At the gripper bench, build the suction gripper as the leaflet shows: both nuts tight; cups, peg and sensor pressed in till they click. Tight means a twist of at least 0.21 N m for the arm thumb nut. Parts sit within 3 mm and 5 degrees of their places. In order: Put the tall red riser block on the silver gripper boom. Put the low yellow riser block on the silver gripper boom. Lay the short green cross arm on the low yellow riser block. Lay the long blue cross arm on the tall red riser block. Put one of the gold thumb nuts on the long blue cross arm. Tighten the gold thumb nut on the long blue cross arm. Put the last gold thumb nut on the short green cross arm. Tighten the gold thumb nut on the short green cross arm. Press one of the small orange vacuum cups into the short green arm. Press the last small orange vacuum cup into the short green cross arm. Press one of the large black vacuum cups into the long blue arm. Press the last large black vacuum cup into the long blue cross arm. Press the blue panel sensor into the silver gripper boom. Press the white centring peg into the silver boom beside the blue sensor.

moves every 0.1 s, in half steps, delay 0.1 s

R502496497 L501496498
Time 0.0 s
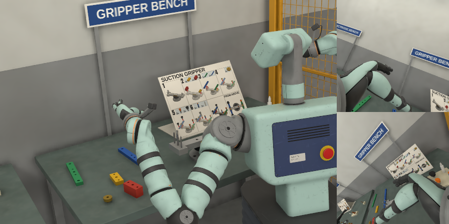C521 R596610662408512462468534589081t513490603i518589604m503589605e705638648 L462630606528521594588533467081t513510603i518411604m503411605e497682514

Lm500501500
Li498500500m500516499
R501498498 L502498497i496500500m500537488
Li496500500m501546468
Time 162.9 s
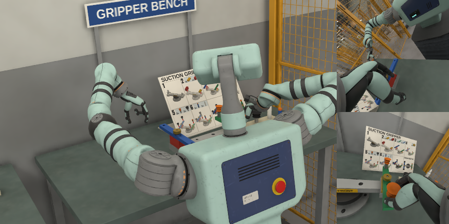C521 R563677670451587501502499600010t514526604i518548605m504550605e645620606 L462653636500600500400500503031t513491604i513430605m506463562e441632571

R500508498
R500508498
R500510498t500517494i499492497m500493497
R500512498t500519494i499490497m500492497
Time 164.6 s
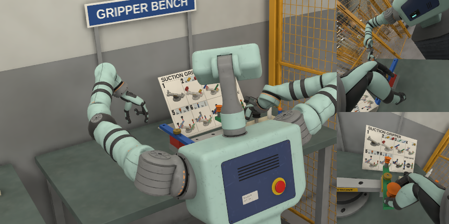C521 R563679670451587501502499600011t514526604i518548605m503551606e645620606 L462653636500600500400500503031t513491604i513430605m506463562e441632571

Rt500499500i500502500m500502500
R504496497t500498500i500502500m500503500
R520496496t499495500i500507500m500507500
R540496498t499490499i500511500m500510499
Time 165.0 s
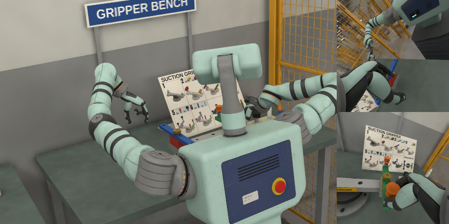C521 R564679670451587501501499600017t514523605i518551605m503553606e645620606 L462653636500600500400500503031t513491604i513430605m506463562e441632571

R562500512500506502500t499492500i500511500
R572506530503514504500t499497500i499506500m501504500
R563516556504524507500
R549524578504532509500
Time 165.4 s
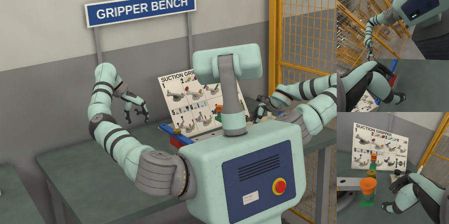C521 R579681678448585508512498599034t513516604i518562605m503562605e648619601 L462653635500600500400500503031t513491604i513430605m506463562e441632571

R538530586506534509500
R535530589506534511500
R534528587506536511500
R536526586506536511500
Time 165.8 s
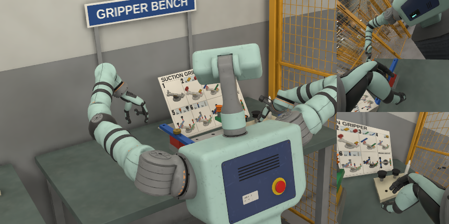C521 R586687696445581522534498594033t513516604i517562605m504562605e644623608 L462653636500600500400500503031t513491604i513430605m506463562e441632571

R534528587506536511500
R532528587508536511500e456536556
R532526585508536511500e454538554
R529522580506534509500
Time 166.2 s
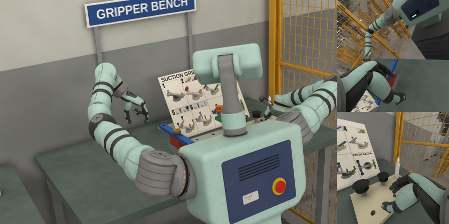C521 R594694717446575539557498582033t513516604i517562605m504562605e637630619 L462653636500600500400500503031t513491604i513430605m506463562e441632571

R524518565506528507500
R515512544505520505500
R506504521505512503500
R501498506
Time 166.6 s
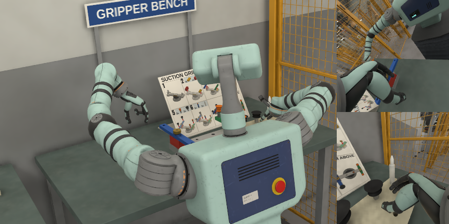C521 R599698730450571550571500571033t513516604i517562605m504562605e628637627 L462653636500600500400500503031t513491604i513430605m506463562e441632571

hold
hold
hold
hold
R482504514
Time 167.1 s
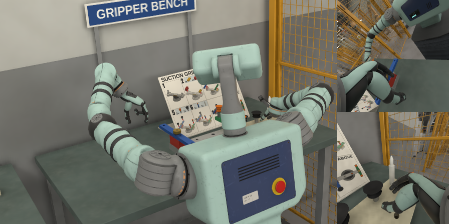C521 R599699731451570551572500570033t513516604i517562605m504562605e627638628 L462653636500600500400500503031t513491604i513430605m506463562e441632571

R466510532498500500500
R462512532
R470508525
R484502511
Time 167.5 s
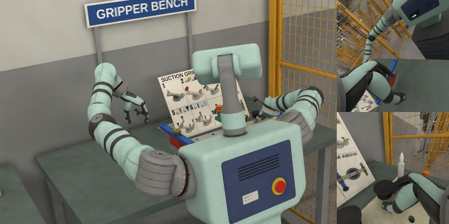C521 R593702737450571550572501570033t513516604i517562605m504562605e620642632 L462653636500600500400500503031t513491604i513430605m506463562e441632571

R494496501
R499494496
hold
hold
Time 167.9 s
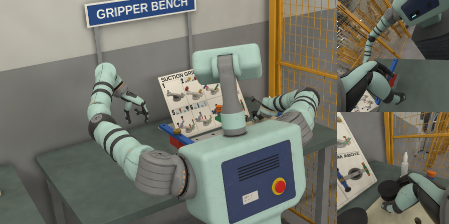C521 R591702738451571550572500570033t513516604i517562605m504562605e617644634 L462653636500600500400500503031t513491604i513430605m506463562e441632571

hold
hold
hold
R499496494
hold
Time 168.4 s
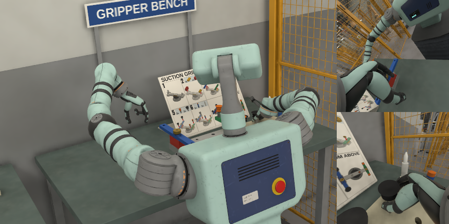C521 R591702738451571550572500570033t513516604i517562605m504562605e617644634 L462653636500600500400500503031t513491604i513430605m506463562e441632571

hold
R499496494t500503500i500498500m500497500
R500496492502502500500t500505500i500496500m500495500
Rt500505500m500495500
Rt500505500i500496500m500495500
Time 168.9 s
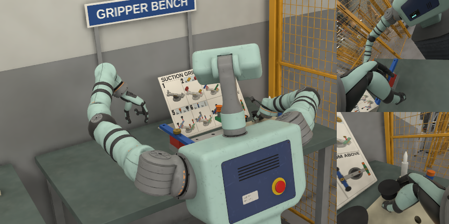C521 R591702738451571551572500569029t513518604i517560605m504560605e618644633 L462653636500600500400500503031t513491604i513430605m506463562e441632571

Rt500504500i500496500m500495500
Rt500504500i500496500m500494500
Rt500504500i500496500m500494500
Rt500499500i500501500m500494500
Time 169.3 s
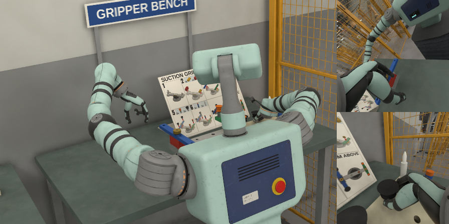C521 R592702738451571551572500569018t513523605i517556605m504553606e618644633 L462653636500600500400500503031t513491604i513430605m506463562e441632571

Rt500501500i501500500m500499500
Rt501509497i500495498m500498498
Rt502518494i500489497m500496497
Rt502522492i499486496m500493497
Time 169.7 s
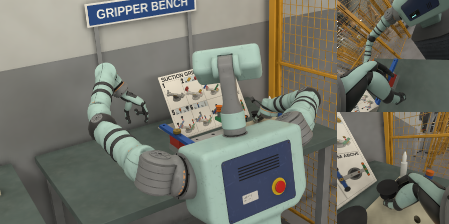C521 R592702738451571551572500569014t513525604i518554605m504550605e618644633 L462653636500600500400500503031t513491604i513430605m506463562e441632571

Rm500493497
Ri499489497
hold
hold
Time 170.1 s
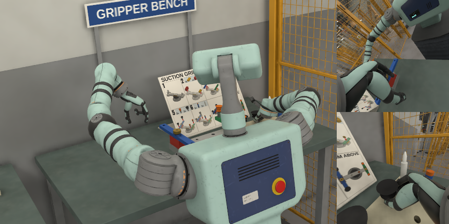C521 R591702738451571551572500569012t513526604i517552605m503550605e618644633 L462653636500600500400500503031t513491604i513430605m506463562e441632571

R499474496
R495452495500498500500
R471440490500492500500
R443436483500486500500
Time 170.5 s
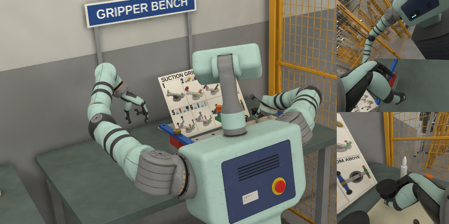C521 R590696738450571551571500570012t513526604i517552605m503550605e619639633 L462653636500600500400500503031t513491604i513430605m506463562e441632571

R420444480500480500500
R410454480500478500500
R404458479500476502500
R403458477500476502500
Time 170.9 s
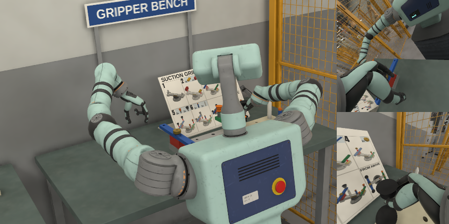C521 R572685734443571543560500580012t513526604i517552605m503550605e617634633 L462653636500600500400500503031t513491604i513430605m506463562e441632571

R403458477500476502500
R405458477500476500500e464482514
R405458477500476500500
R403458477500476502500
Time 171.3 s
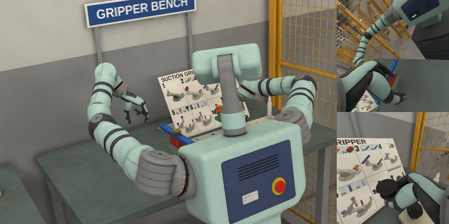C521 R553678729437570533547500588012t513526604i517552605m503550605e613631635 L462653636500600500400500503031t513491604i513430605m506463562e441632571

R405460477498476502500
R406464470498474500500
R411474453500474502500
R418484437500474502500
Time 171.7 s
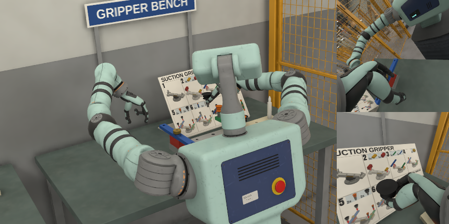C521 R532670723432570520529501596012t513526604i517552605m503550605e605628637 L462653636500600500400500503031t513491604i513430605m506463562e441632571

R424492428500474502500
R425496426500474502500
R425498426500474500500
R423498426500474500500
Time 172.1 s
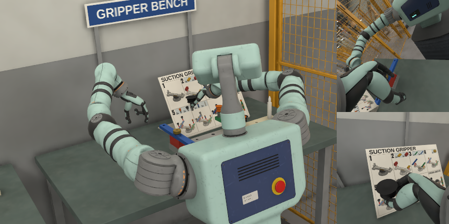C521 R514668708428569506509501600012t513526604i517552605m503550605e603627637 L462653636500600500400500503031t513491604i513430605m506463562e441632571

R423496426498474502500e469496506
R425496426498474502500
R428496427500476500500
R433496432500478500500
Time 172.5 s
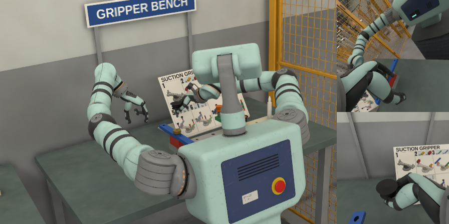C521 R498668692428569492490501599012t513526604i517552605m503550605e597626638 L462653636500600500400500503031t513491604i513430605m506463562e441632571

R448496447500482502500
R464498463500488502500
R481498477498494500500
Rt501519493
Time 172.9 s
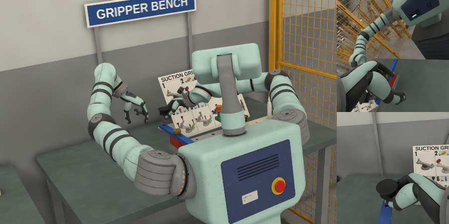C521 R486668680429569482477501597012t513526604i517552605m503550605e591627639 L462653636500600500400500503031t513491604i513430605m506463562e441632571

R499496496500498500500
hold
hold
hold
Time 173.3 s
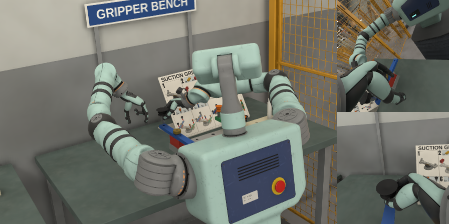C521 R485668679430569481475502597012t512526604i517552605m503550605e591627639 L462653636500600500400500503031t513491604i513430605m506463562e441632571

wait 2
R504496497
hold
R501498496
hold
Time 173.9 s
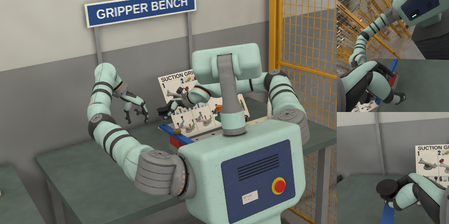C521 R485668679430569481475502597012t512526604i517552605m503550605e591627639 L462653636500600500400500503031t513491604i513430605m506463562e441632571

hold
R499496496
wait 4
R501498496500500502500
R501502496497502507500
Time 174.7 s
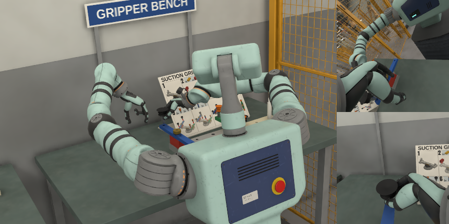C521 R485668679430568481475502597012t512526604i517552605m503550605e591627639 L462653636500600500400500503031t513491604i513430605m506463562e441632571

R502504498497502507500
R502506498
R499504496
R499504496
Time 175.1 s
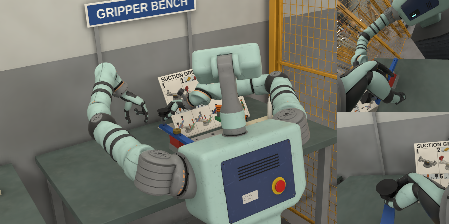C521 R485670679427566480476502597012t512526604i517552605m503550605e592629639 L462653636500600500400500503031t513491604i513430605m506463562e441632571

R501504496
R501502496
R501504496
R499504496
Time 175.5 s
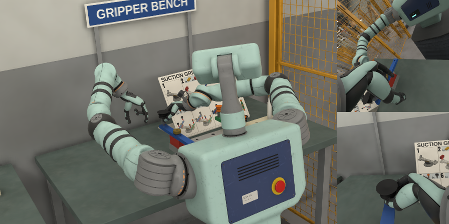C521 R485671679427566480476502597012t512526604i517552605m503550605e592630640 L462653636500600500400500503031t513491604i513430605m506463562e441632571

R499502496
hold
hold
R501502496
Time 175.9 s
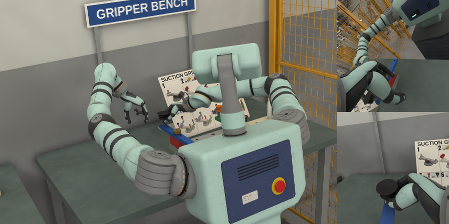C521 R485672679427566480476502597012t512526604i517552605m503550605e592630640 L462653636500600500400500503031t513491604i513430605m506463562e441632571

R501506496
R499508496
R499508496
R501510496
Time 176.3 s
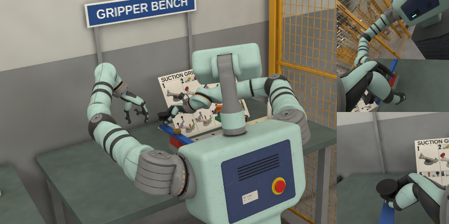C521 R485674679427566481476502597012t512527604i517552605m503550605e592631640 L462653636500600500400500503031t513491604i513430605m506463562e441632570

R499514496
Ri500489496m500492497
hold
R499504496498500498500
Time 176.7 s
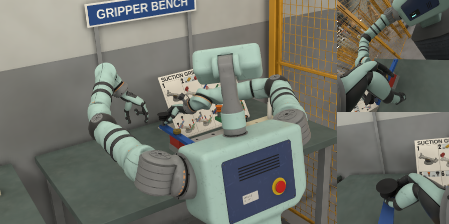C521 R485674679427565481476501597012t513527604i517552605m503551605e592632640 L462653635500600500400500503031t513491604i513430605m506463562e441632571

R499498496
R499492496
R499488496
hold
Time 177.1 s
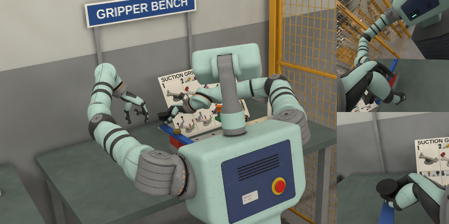C521 R485674679427566480476503597012t512527604i517552605m503550605e592631640 L462653636500600500400500503031t513491604i513430605m506463562e441632571

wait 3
R501494496t501509497i500494498m501496498
R501496496500500500500t501500500i500499500m500499500
Rt500499500i500501500m500501500
Rt500499500i500502500m500502500
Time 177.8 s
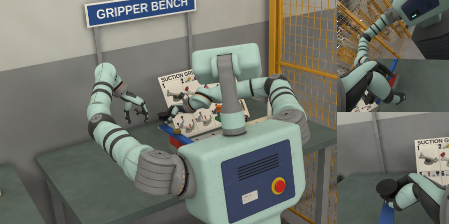C521 R485674680427566480476503597013t512526604i517552605m503550605e592631640 L462653636500600500400500503031t513491604i513430605m506463562e441632570

R499498496t500499500i500502500m500503500
Rt500498500i500502500m500503500
Rt500491500i500509500m500510500
R504498497t501490500i501511500m500511500
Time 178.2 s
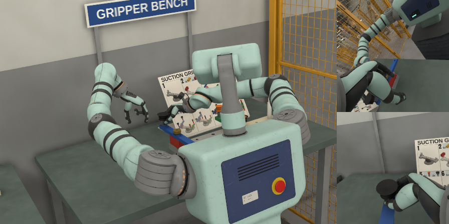C521 R485673679427566480476503597019t512523604i517556605m503554605e592631640 L462653636500600500400500503031t513491604i513430605m506463562e441632570

R521496502t501493500i501507500
R540494506i501502500m501504500
R555478509
R564464515
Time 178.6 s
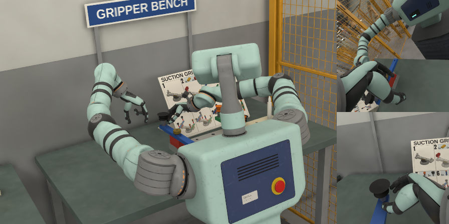C521 R491673681427566480476503597037t512515604i518564605m503564605e595630639 L462653636500600500400500503031t513491604i513430605m506463562e441632571

R566462533500506500500
R566468554500512498500
R568480563500514498500e517494494
R571492569502516498500
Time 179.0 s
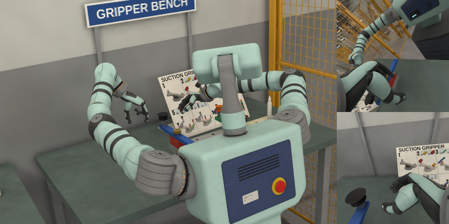C521 R508666693426566485483503598037t512515604i518564605m504564605e606626636 L462653636500600500400500503031t513491604i513430605m506463562e441632571

R574496571502516498500
R573496569502516498500
R573494567502516498500
R577496564502516498500
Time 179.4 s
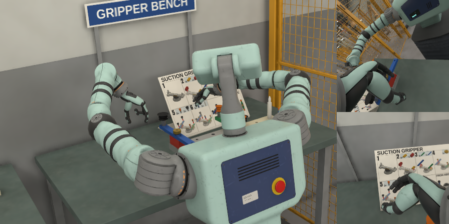C521 R524665710426567494495503600037t512515604i518564605m504564605e609628636 L462653636500600500400500503031t513491604i513430605m506463562e441632571

R582496552502516498500
R592496538502516498500
R597496523504516497500
R600496510502516498500
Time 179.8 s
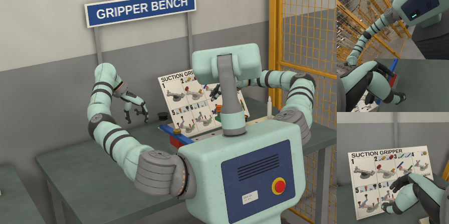C521 R544666721427568504507502600037t513515604i518564605m504564605e616630633 L462653636500600500400500503031t513491604i513430605m506463562e441632571

R603496503502516498500
R601496504502516498500
R601494506502516498500
R599500506499514496500
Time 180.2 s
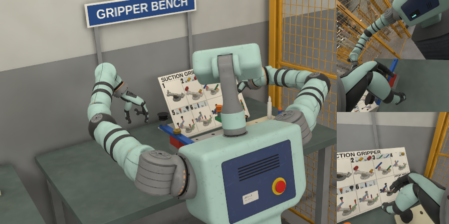C521 R568665723429569513519501598037t513515604i518564605m504564605e626629627 L462653636500600500400500503031t513491604i513430605m506463562e441632571

R593518505499514496500e518500486
R578540504502512498500
R547566500
R518588498500504500500
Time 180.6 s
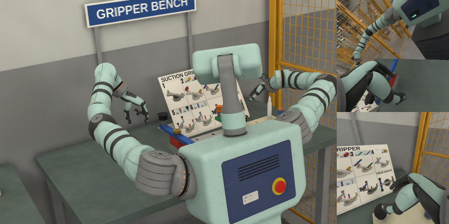C521 R584675725431570519526500596037t513515604i518564605m504564605e631631625 L462653636500600500400500503031t513491604i513430605m506463562e441632571

R504596497
R499590496
R499570496
R499548496
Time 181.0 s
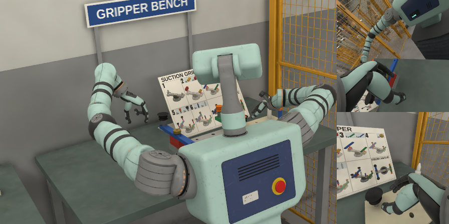C521 R585694725432570519528501596037t513515604i518564605m504564605e630639626 L462653636500600500400500503031t513491604i513430605m506463562e441632571

R499524496
hold
hold
hold
R499496496
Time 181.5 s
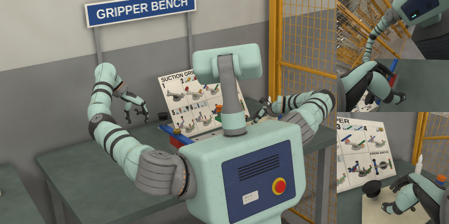C521 R585699725432570519528501596037t513515604i518564605m504564605e629644627 L462653636500600500400500503031t513491604i513430605m506463562e441632571

R495496497
R484500501
R470504504502498498500
R459506508
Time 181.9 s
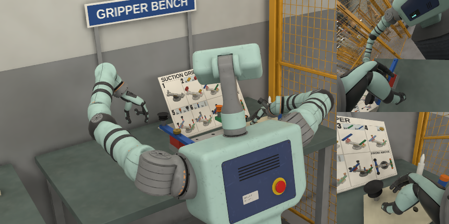C521 R583700726432570519528500596037t513515604i518564605m504564605e628644628 L462653636500600500400500503031t513491604i513430605m506463562e441632571

R457508509
R466504505
R476500503
R485498499
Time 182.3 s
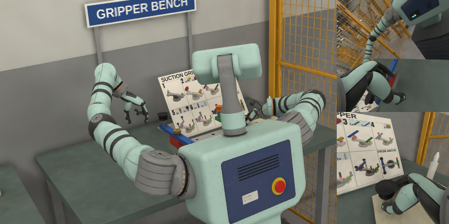C521 R575702728432571519527500596037t513515604i518564605m504564605e622645631 L462653636500600500400500503031t513491604i513430605m506463562e441632571

R495496497
hold
hold
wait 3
R497494495
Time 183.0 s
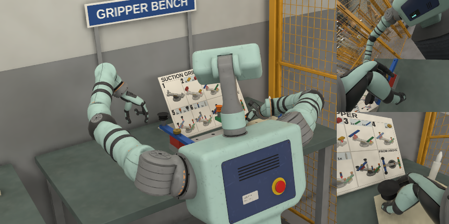C521 R574702729432571519527500596037t513515604i518564605m504564605e621645632 L462653636500600500400500503031t513491604i513430605m506463562e441632571

hold
hold
hold
Rt500505501i500496501m500495500
hold
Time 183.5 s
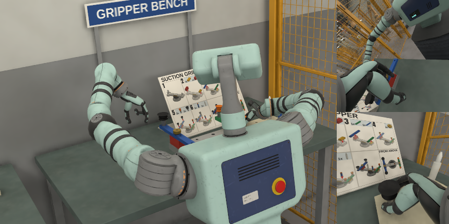C521 R574702729432571519527500596037t513515604i518564605m504564605e621645632 L462653636500600500400500503031t513491604i513430605m506463562e441632571

Ri500495500m500495500
Rt500505500i500493500m500495500
Rt500506500i500493500m500495500
Rt500506500i500493500m500495500
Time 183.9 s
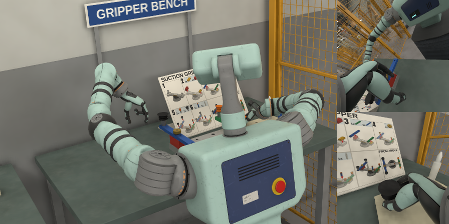C521 R574702729432571519527500596024t513521605i518557606m504557605e621645632 L462653636500600500400500503031t513491604i513430605m506463562e441632571

Rt500500499i500498500m500495500
Ri500499499m500495500
Rm500494500
Rm500494500
